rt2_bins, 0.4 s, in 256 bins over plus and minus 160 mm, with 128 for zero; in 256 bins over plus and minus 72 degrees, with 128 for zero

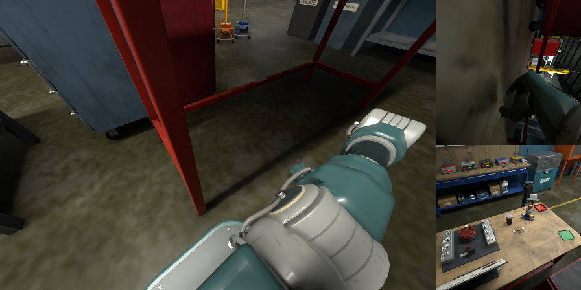R 148 -647 46, 3 -78 -63, 100 5 -2, 17, tips 15 23 124, 16 67 125, 6 43 74, -10 40 66, -21 39 59. Base. Head -38 50. Camera 111 -51 752, 51 -39 -77, -62 -79 0

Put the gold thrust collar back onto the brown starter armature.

0 128 128 125 128 128 128 217 128 133 128 128 127 128 129 128 128 128 128 128 128 128 128 128 128 128 128 128
